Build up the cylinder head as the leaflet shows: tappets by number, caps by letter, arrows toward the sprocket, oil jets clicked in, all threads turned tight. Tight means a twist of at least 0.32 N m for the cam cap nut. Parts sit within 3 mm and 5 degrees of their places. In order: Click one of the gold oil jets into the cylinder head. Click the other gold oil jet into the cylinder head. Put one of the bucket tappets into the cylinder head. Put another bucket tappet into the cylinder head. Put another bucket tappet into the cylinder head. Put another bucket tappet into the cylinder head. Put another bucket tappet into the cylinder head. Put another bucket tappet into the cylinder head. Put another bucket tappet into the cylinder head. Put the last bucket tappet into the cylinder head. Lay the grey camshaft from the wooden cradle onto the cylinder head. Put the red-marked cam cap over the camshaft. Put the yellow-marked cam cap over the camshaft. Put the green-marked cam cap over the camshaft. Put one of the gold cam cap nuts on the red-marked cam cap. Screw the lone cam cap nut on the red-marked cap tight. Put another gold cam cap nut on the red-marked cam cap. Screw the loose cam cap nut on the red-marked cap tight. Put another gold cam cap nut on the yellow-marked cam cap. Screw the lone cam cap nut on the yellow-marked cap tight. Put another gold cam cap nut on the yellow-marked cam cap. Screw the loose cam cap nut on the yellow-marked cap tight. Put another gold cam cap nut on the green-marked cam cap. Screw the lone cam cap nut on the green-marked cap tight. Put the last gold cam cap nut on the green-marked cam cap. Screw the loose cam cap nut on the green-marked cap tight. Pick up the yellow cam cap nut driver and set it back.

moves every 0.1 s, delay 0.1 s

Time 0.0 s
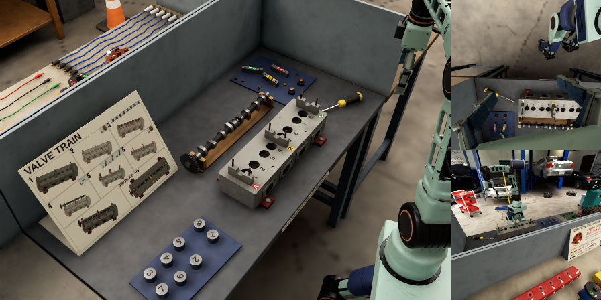C546 R622695511500600501468501405138e616630424

hold
B501498500
B503494500
B506489500
B509483500
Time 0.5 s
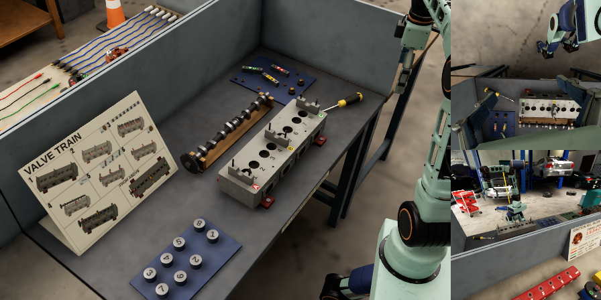C546 R622694515500600501468501405138e616630426

B511478500
B514473500
B516470499
B517467499
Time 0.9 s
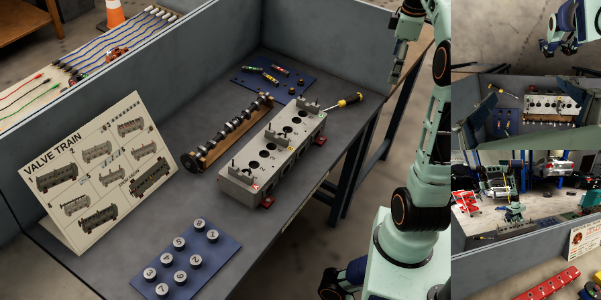C546 R620694527500600501468501405138e614630439

B517466500
B518465500
B518465500
B518466500
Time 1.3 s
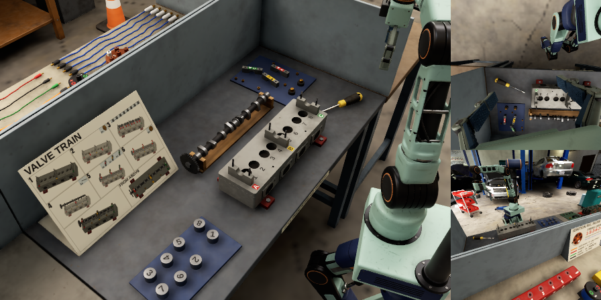C546 R618695544500600501468501405138e612630456

B517468500
B515471499
B513475499
B511480500
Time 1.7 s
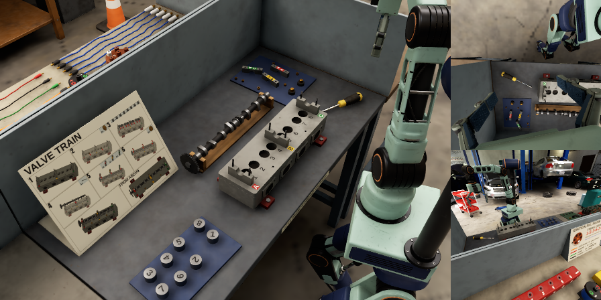C546 R616695559500600501467501405138e609630471

B508485500
B505490500
hold
hold
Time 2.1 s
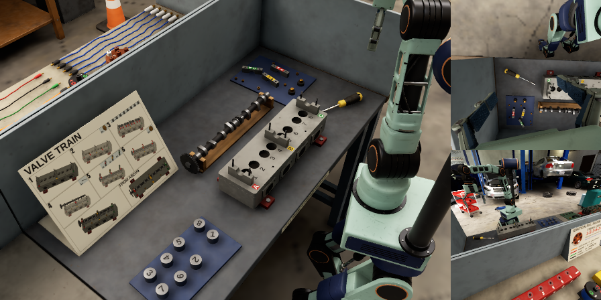C546 R615695564500600501467501405138e609630476

hold
hold
hold
R495506504499500500460
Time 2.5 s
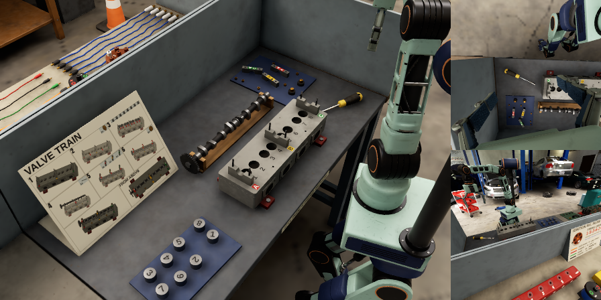C546 R615695564500600501467501405138e609630476

R488513509499500500460
R481522515499500500460
R475528519
R473531522
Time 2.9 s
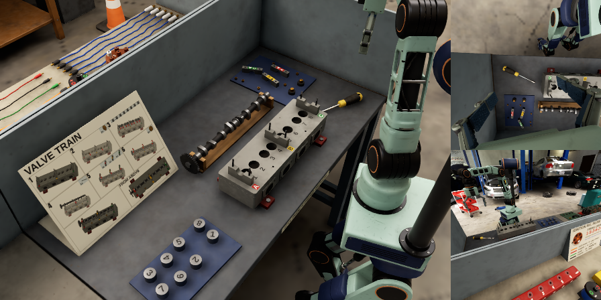C546 R607703569500600499467499406137e607632483

R471533522
R471533522501500501460
R471533522501500501460
R472533522501500500460
